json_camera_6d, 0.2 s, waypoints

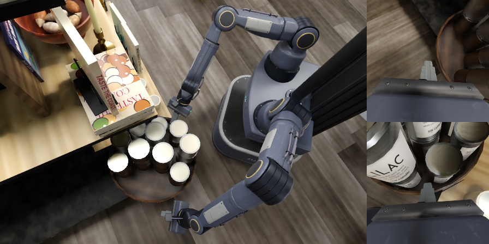R -54 -3 1174, -39 74 54, -84 -53 12, 0. L -77 380 944, -64 19 75, 16 -91 37, 0. Camera 1158, 10 -36 -93
{"right": {"position": [-0.054, -0.003, 1.174], "rotation": [-0.375, 0.410, -0.831, -0.841, -0.528, 0.119], "gripper": 0.000}, "left": {"position": [-0.077, 0.380, 0.944], "rotation": [-0.753, -0.356, -0.553, 0.158, -0.914, 0.373], "gripper": 0.000}}

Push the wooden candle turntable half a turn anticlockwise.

{"right": {"position": [-0.083, -0.014, 1.185], "rotation": [-0.374, 0.409, -0.832, -0.843, -0.525, 0.121], "gripper": 0.000}, "left": {"position": [-0.078, 0.381, 0.944], "rotation": [-0.754, -0.356, -0.553, 0.158, -0.915, 0.372], "gripper": 0.001}}
